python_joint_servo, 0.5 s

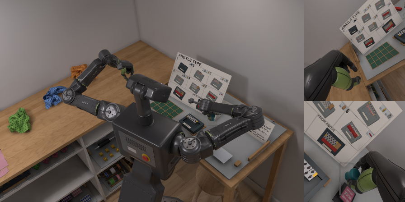R joints 99 32 -114 116 -133 69 -83, 485 -87 105, 4 0 -100, 100 1 4, 12, tips 16 28 124, 16 64 125, 7 45 63, -10 43 56, -22 41 51. L joints 132 98 -95 122 -82 87 -169, 342 395 316, 0 -1 -100, -96 26 -1, 5, tips 15 -32 124, 16 -62 126, 6 -43 74, -10 -40 66, -21 -39 60. Torso joints 456. Base. Camera -663 -673 1438, 55 50 -67, 59 -80 -11
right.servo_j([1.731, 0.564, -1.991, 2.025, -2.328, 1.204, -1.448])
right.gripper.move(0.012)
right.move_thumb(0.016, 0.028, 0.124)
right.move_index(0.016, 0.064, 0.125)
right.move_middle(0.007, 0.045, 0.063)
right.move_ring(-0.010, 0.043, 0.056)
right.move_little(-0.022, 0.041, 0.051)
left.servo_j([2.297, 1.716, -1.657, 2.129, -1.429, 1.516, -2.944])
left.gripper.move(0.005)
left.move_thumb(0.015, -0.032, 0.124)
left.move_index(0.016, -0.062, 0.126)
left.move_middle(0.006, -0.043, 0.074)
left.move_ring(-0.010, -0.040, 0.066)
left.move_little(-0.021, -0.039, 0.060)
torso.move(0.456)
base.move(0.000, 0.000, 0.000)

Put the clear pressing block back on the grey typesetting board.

right.servo_j([1.644, 0.593, -1.998, 1.793, -2.291, 1.367, -1.219])
right.gripper.move(0.000)
right.move_thumb(0.018, 0.049, 0.117)
right.move_index(0.019, 0.045, 0.118)
right.move_ring(-0.010, 0.044, 0.055)
right.move_little(-0.022, 0.042, 0.051)
left.servo_j([2.297, 1.718, -1.657, 2.128, -1.429, 1.516, -2.946])
left.move_thumb(0.015, -0.033, 0.124)
left.move_ring(-0.010, -0.040, 0.065)
